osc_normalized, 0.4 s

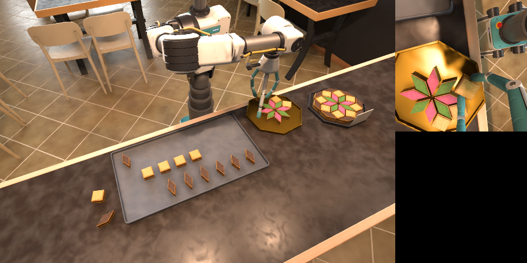R 391 102 53, 0 0 -100, -75 67 0, 113, tips 0 -138 177, 23 13 202, -21 12 202. Base. Camera 950 -452 721, -59 26 -77, 44 90 -4

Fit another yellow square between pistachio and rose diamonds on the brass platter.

[0.007, 0.002, -0.068, 0.000, 0.000, 0.000, -0.26, 0.000, 0.000, 0.000, 0.000, 0.000, 0.000, 0.000, 0.000, 0.000, 0.000, 0.000, 0.000]
